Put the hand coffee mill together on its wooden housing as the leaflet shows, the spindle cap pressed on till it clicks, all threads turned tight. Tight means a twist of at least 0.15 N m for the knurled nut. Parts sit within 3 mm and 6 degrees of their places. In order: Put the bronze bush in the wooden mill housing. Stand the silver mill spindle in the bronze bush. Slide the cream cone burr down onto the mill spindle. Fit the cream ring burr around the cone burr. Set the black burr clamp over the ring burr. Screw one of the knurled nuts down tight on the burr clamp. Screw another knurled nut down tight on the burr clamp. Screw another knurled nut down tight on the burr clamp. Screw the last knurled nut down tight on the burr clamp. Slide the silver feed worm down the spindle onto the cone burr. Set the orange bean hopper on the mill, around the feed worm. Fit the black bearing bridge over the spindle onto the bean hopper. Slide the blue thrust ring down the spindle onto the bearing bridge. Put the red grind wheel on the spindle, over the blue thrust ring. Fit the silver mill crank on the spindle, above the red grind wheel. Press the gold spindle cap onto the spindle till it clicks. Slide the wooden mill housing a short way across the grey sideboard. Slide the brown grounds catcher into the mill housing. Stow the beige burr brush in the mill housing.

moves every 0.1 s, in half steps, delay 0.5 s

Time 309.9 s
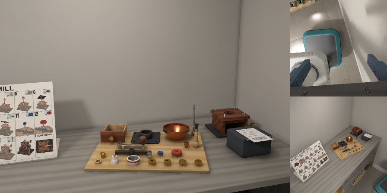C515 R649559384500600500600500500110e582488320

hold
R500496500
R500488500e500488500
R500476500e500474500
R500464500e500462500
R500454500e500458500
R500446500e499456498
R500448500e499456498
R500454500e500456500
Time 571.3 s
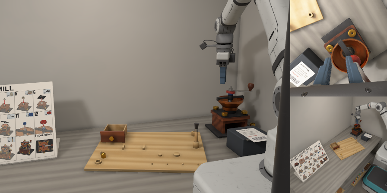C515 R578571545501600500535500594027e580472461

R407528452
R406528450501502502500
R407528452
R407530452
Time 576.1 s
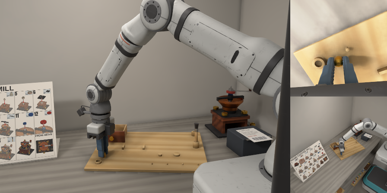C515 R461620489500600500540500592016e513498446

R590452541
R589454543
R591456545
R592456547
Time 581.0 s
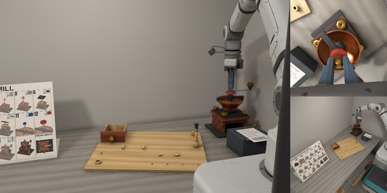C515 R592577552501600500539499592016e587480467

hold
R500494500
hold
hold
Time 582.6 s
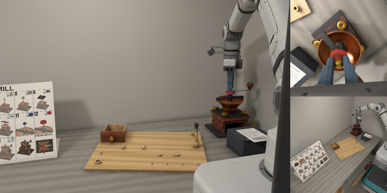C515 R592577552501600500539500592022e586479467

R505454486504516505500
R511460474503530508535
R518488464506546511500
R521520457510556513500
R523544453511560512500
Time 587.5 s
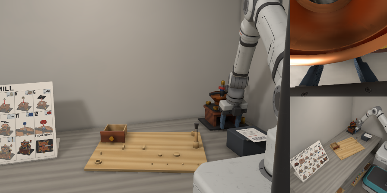C515 R593621551496597524599500517060e589494477

hold
R500488500
R497476500
R485472496
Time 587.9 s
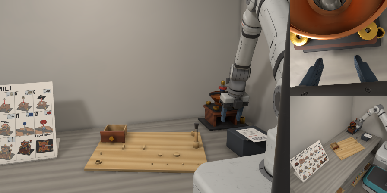C515 R593613550496597525599500517060e589487473

R468474491
R442470486500502497500
R417466479501504494470
R404470474500504493500
R398476473500506493500
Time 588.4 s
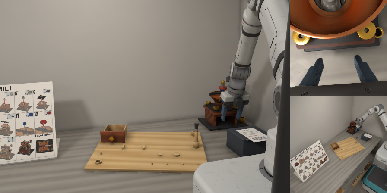C515 R593611550496597525599500517060e589485472

R398482473500506490500
R397486472500506490500
R395492473500508490500
R395496473500508490500
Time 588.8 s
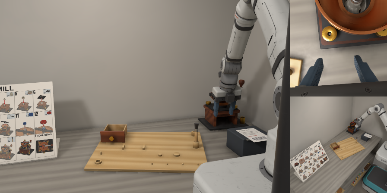C515 R581605547498597526599498516060e582480468

R395498473499508488500
R396498470499508488500
R397498472500508490500
R397498472500508490500
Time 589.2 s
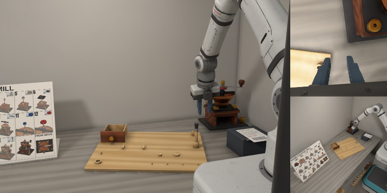C515 R560601541506596526599491512030e568476463

R397498472499508488500
R396500470499508488500
R396500470499508488500
R397500472499506488500
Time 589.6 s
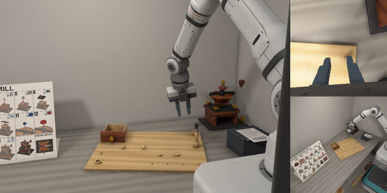C515 R535600535517595525598481505030e550479459

R397502472499506488500
R396506470500506490500
R396510470498506491500
R399512471498506491500
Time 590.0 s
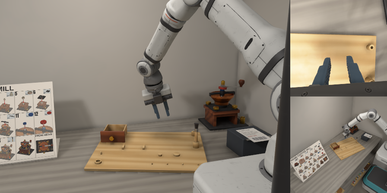C515 R516600530526594523596474500030e539483457

R404520474500506493500
R409524475499504496500
R431524481499502496500
R454518489
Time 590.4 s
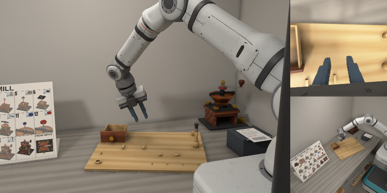C515 R491600523536591521593465495030e521497454

R479510495
hold
R500500500
hold
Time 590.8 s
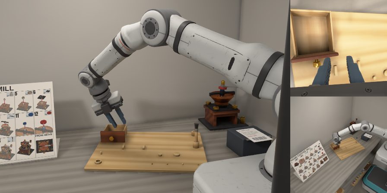C515 R470604518541589519591460492030e509514452

R500502500
R500514500
R500530500500498500500
R500542500
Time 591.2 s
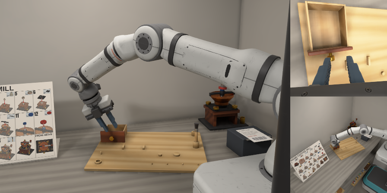C515 R466606517542589519591459492030e508517451

R500544500
R500536500
R500526500
R500512500
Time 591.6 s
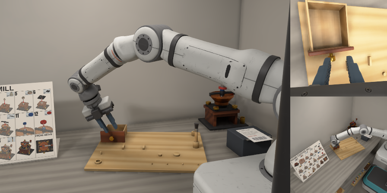C515 R466608517542589519591459492030e507518451

hold
hold
R500498500500500500480
hold
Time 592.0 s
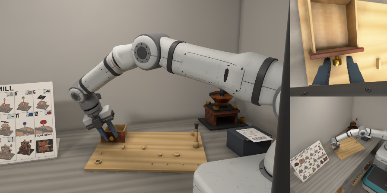C515 R466617517542589519591459493030e506524452

R500500500
hold
hold
hold
hold
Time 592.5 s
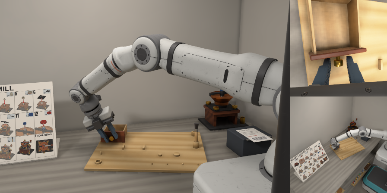C515 R466618517542589519591459493025e506525452

hold
R500488500
R503478500
R515472504
R534472505
R560468510
R583464511500498500500
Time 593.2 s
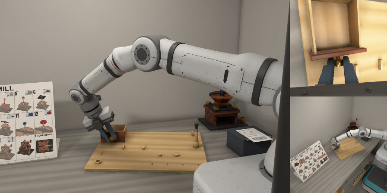C515 R466618517542589519591459493017e506525452

R600466511
R605474507500498500500
R609480506500496500500
R608484505
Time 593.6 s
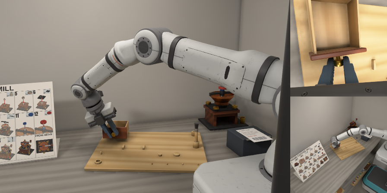C515 R470613518542589519591459493017e508518453

R610488504502498499500
R610492504500496497500
R610494504499496498500
R610496504500496500500
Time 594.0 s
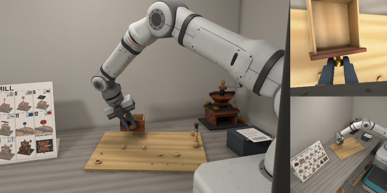C515 R489607520541589520591460494017e519500454

R610498501502496499500
R610496501502496499500
R608496502499496498500
R610496504499496498500
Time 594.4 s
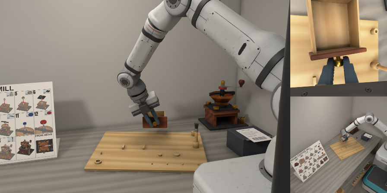C515 R513604520540589521591459497017e531488455

R611500502
R611500502502496499500
R610502504
R609506506500496500500
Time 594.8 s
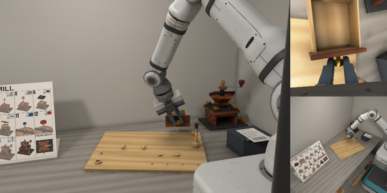C515 R536604521540589523591459500017e543480456

R609512509
R606516509502498499500
R594520510502498499500
R577524510
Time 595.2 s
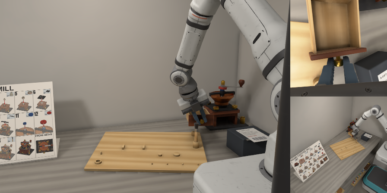C515 R560604521539589523591459503017e556475458

R550522508
R526520505
R508524504
R501530502
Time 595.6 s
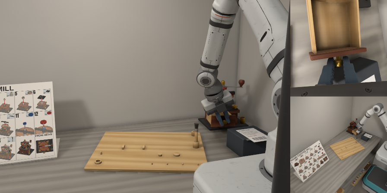C515 R585607522538589524591459505017e571475462

R500520500
hold
hold
hold
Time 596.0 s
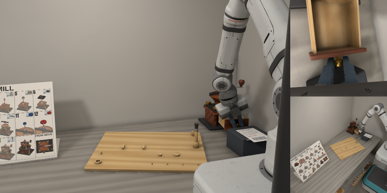C515 R594611524538589525591459505017e575477465

R499504506
R497508510500498500500
R497510512
R496506515
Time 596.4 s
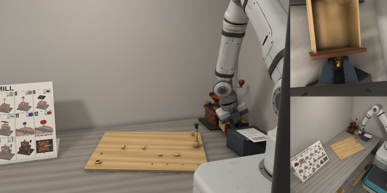C515 R595615524538589525591459505017e575480467

R498504514
R497502512
R496498511
R494498509
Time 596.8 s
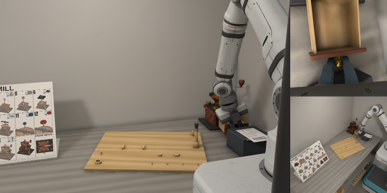C515 R594617525538589525591459506017e575482469

R495498506
R495500506
R496498511500498500500
R499498516500496500500
